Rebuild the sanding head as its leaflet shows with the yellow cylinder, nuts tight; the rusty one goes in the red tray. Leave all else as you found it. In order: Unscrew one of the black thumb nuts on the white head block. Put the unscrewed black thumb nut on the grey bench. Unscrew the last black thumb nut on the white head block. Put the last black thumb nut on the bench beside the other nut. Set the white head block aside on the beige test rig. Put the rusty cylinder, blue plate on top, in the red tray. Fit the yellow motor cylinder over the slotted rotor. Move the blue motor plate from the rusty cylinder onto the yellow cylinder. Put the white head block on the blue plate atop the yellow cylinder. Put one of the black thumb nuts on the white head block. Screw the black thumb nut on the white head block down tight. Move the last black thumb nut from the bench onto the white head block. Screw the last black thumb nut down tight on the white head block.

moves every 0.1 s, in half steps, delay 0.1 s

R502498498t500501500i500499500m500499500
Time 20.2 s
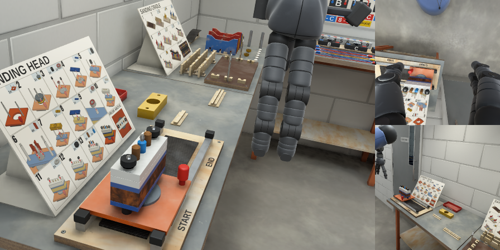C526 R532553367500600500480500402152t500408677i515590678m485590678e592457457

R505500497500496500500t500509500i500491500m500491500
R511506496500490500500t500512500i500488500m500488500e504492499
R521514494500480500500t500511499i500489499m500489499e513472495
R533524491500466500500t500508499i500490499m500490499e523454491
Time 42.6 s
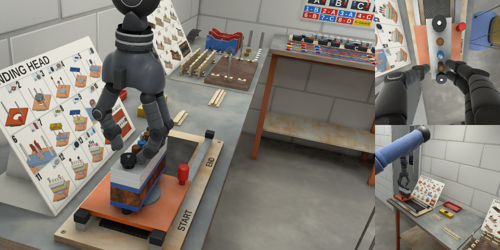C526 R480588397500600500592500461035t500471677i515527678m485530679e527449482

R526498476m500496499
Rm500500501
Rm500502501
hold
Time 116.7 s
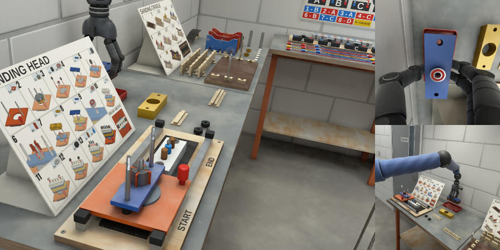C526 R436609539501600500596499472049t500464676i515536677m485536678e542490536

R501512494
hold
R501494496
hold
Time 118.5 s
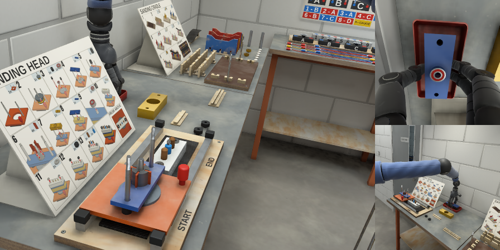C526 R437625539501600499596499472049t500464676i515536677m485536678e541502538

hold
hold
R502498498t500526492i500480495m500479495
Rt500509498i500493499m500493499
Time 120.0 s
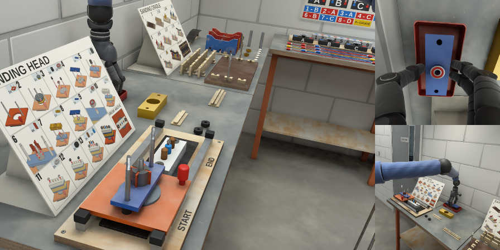C526 R437620539501600499596499472059t500459676i515541677m485541678e542499538

R518418498m500499500
R538436498t500499501m500499500
R567460500500498498500i500500501
R592478501500496500500e569482557
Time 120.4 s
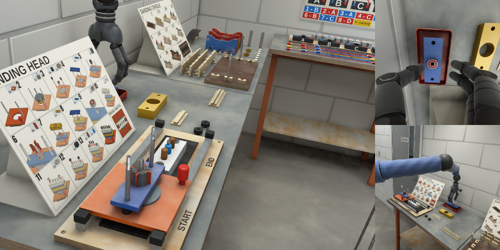C526 R445606539500600500596500472060t500458677i515541678m485540678e551491545

R615488500500496500500e588486567
R622490499500496500500e594496568
R618498500500496498500e590504561
R604508499500496498500e578508549
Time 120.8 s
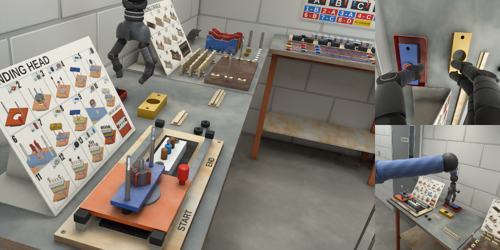C526 R468605539499600501597501475060t500458677i515541678m485540678e572488559

R579528498
R553544499500498498500
R528546498
R512534498
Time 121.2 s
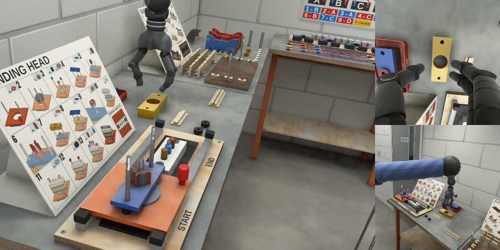C526 R480613540500600501597500477060t500458677i515541678m485540678e580492565

R504516497
R504504497
hold
hold
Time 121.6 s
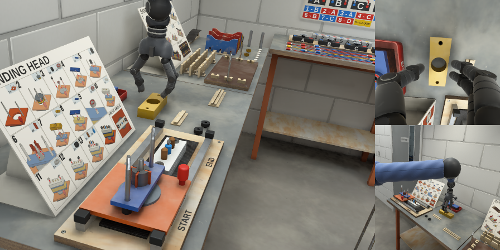C526 R481616540500600500597500476060t500458677i515541678m485540678e580493565

hold
R503506495t500497500i500503500m500504500
R505518493500502500500
R507534492t500497500m500503500
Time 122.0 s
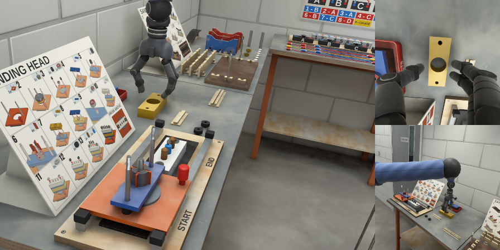C526 R481618539500600500597500476064t500456677i515542678m485543678e580494565

R505544495
R503540495
R503526495
R501510496
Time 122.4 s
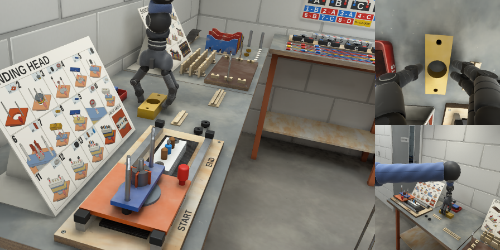C526 R482626538500600500597500476066t500455677i515543678m485544678e578499565

R504502497
Re498500498
hold
hold
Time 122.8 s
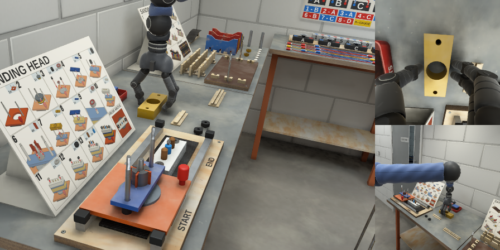C526 R482627538500600500597500476066t500455677i515543678m485544678e579498565

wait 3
Rt500509500i500491500m500492500
Rt500504500i500497500m500497500
Rt500515497i500489498m500489498
Rt500500499i500494500m500495500
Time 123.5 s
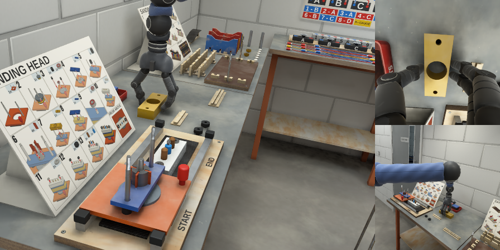C526 R482627538500600500597500476057t500459677i515539678m485539678e579498565

R502496498t500499500i500495500m500496500
Rt500510498i500493498m500494499
Rt500526493i500483495m500484496
Rt500537487i500474492m500475493
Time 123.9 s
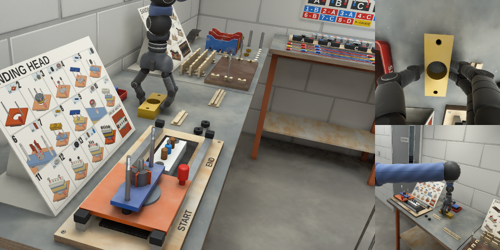C526 R482627538500600500597500476051t500462676i515535678m485535678e578498565

Rm500475493
Rt500535487i500473492m500474492
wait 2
R502490498
R502480498
R502462498
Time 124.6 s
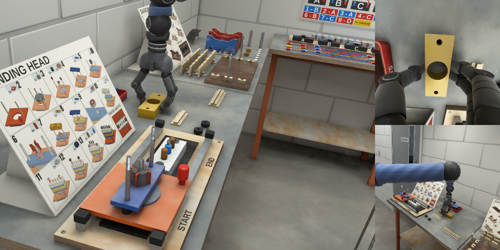C526 R482627539500600500597500476049t500464676i515535678m485535677e579498565

R502440498
R501412496t500534488m500474493
R502390498e512458498
R501376496e513448495
